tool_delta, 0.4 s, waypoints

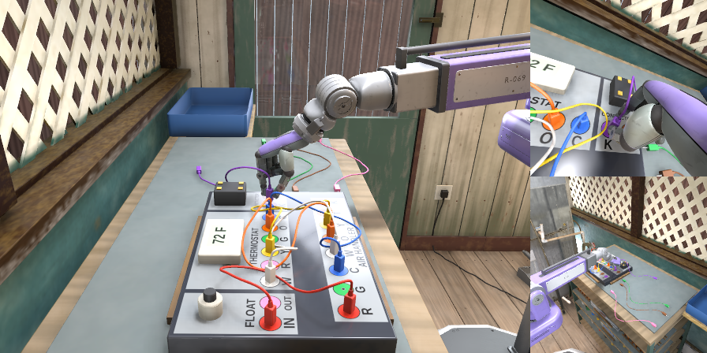R 13 382 800, -7 98 -19, -93 1 36, 0, tips 15 38 122, 16 62 122, 7 33 74, -8 29 67, -17 31 60. Base. Camera 467, 0 40 92, 100 0 0

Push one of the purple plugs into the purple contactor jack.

R500500501500499500500t502514495i502489497m500500496r500500496l501500498 B500500500
